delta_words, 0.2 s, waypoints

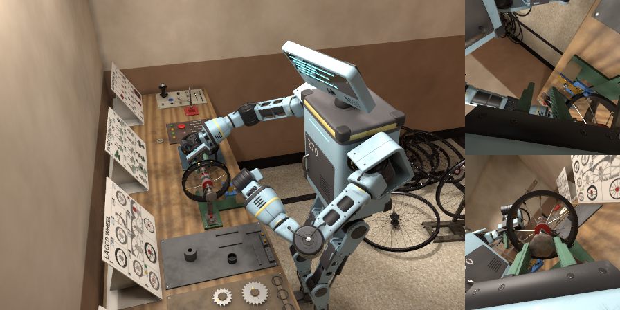R -149 1013 1344, 24 0 -97, -79 58 -20, 46. L 69 973 1196, 18 61 77, -84 50 -21, 32. Base. Camera 1166, -1 58 82, 100 1 0

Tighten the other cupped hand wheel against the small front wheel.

R left 1 near 1 tipaway 6 tipright 27 close 8 L right 0 tipaway 0 B500500500
